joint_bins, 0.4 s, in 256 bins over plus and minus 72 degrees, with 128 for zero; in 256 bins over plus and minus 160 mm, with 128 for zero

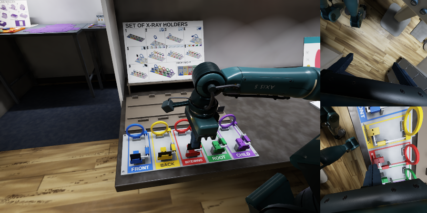R joints 94 76 -92 135 -88 91 -10, 318 -278 102, 0 0 -100, 94 -35 0, 0. L joints 25 112 -4 125 119 -96 31, 285 379 242, 0 0 -100, 0 100 0, 110. Torso joints 277. Base. Head -29 37. Camera 105 -42 464, 70 -39 -60, -48 -87 0

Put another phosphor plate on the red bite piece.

126 128 127 128 125 126 128 0 128 128 128 128 128 128 128 255 128 128 128 128 128 128
